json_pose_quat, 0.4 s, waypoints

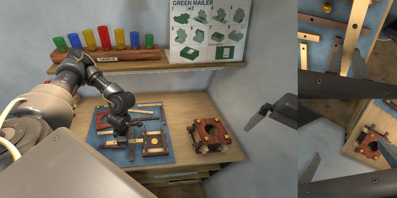R 404 -156 468, 0 0 -100, 19 98 0, 110. L 300 299 138, 0 0 -100, -80 -59 0, 19. Base. Head 32 46. Camera 119 43 762, 59 37 -72, 53 -85 0
{"right": {"position": [0.404, -0.156, 0.468], "rotation": [0.000, 0.098, 0.995, 0.000], "gripper": 0.110}, "left": {"position": [0.300, 0.299, 0.138], "rotation": [0.000, -0.893, 0.450, -0.001], "gripper": 0.019}, "base": [0.000, 0.000, 0.000], "head": [0.555, 0.800]}

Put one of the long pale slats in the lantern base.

{"right": {"rotation": [0.000, 0.098, 0.995, 0.001]}, "left": {"position": [0.376, 0.171, 0.186], "gripper": 0.011}}
